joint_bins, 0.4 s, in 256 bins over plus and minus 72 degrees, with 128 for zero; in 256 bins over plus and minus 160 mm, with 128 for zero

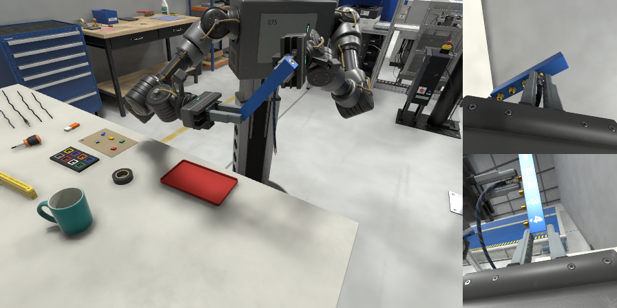R joints 20 46 2 110 -41 13 -116, 584 -295 299, 64 76 9, 77 -64 -4, 24. L joints 57 -12 -53 95 1 -57 -61, 605 -222 391, 76 -64 -5, -6 -14 99, 12. Torso joints 773. Camera 1089 -442 560, -79 21 -57, 23 97 3

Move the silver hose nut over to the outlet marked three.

128 128 128 128 128 128 128 0 122 124 134 129 129 129 195 0 129
